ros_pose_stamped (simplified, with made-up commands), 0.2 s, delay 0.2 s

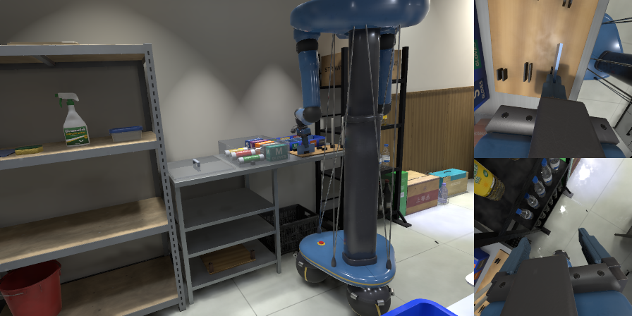R 433 -419 1055, 37 -21 -91, -50 -87 0, 94. L 315 159 861, 5 -16 -99, -95 -31 0, 3. Base. Camera -1512 728 1234, 97 -5 -22, -7 -99 -7
right_pose: {position: {x: 0.4332, y: -0.4193, z: 1.0546}, orientation: {x: 0.943, y: -0.251, z: 0.209, w: 0.056}}
right_gripper: {position: 0.0940}
left_pose: {position: {x: 0.3148, y: 0.1594, z: 0.8613}, orientation: {x: 0.805, y: -0.587, z: 0.070, w: 0.050}}
left_gripper: {position: 0.0030}
base: {forward: 0.0000, left: 0.0000, turn_left: 0.000}

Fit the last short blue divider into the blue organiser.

right_pose: {position: {x: 0.4333, y: -0.4193, z: 1.0546}, orientation: {x: 0.943, y: -0.251, z: 0.209, w: 0.056}}
left_pose: {position: {x: 0.3153, y: 0.1584, z: 0.8831}, orientation: {x: 0.805, y: -0.587, z: 0.070, w: 0.050}}
left_gripper: {position: 0.0000}
base: {forward: -0.0001, left: 0.0000, turn_left: 0.000}
